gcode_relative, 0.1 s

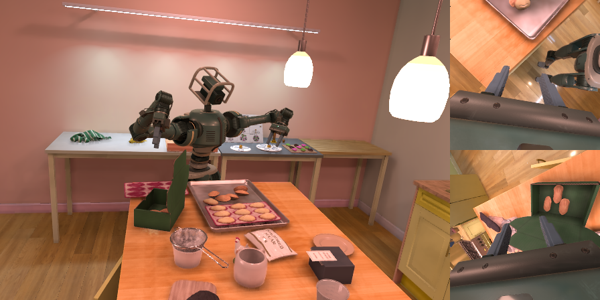R 381 -642 335, 33 -41 -85, -63 58 -52, 54. L 412 190 229, 0 -55 -84, -100 0 0, 58. Base. Camera 1527 -1468 730, -64 71 -28, 72 69 8

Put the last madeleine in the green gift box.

T1 G91 G1 X15.0 Y10.4 Z9.3 A-2.6 B0.8 C2.4 S52.8
